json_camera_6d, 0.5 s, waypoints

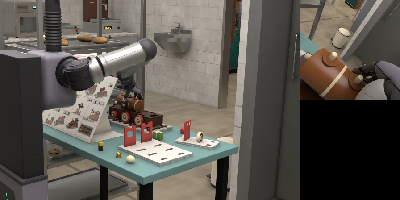R -96 16 2221, -22 88 42, 70 -16 70, 69, tips 13 -2 105, 18 80 106, 3 80 105, -11 81 102. Base. Camera 615, 2 -97 -22
{"arm": {"position": [-0.096, 0.016, 2.221], "rotation": [-0.682, -0.441, 0.584, 0.699, -0.157, 0.698], "gripper": 0.069, "thumb": [0.013, -0.002, 0.105], "index": [0.018, 0.080, 0.106], "middle": [0.003, 0.080, 0.105], "ring": [-0.011, 0.081, 0.102]}, "base": [0.000, 0.000, 0.000]}

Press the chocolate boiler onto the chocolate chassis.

{"arm": {"position": [-0.096, 0.010, 2.220], "rotation": [-0.682, -0.441, 0.584, 0.699, -0.157, 0.698], "gripper": 0.049, "thumb": [0.013, 0.007, 0.105], "index": [0.018, 0.072, 0.106], "middle": [0.003, 0.072, 0.106], "ring": [-0.011, 0.070, 0.102]}, "base": [0.000, 0.000, 0.000]}
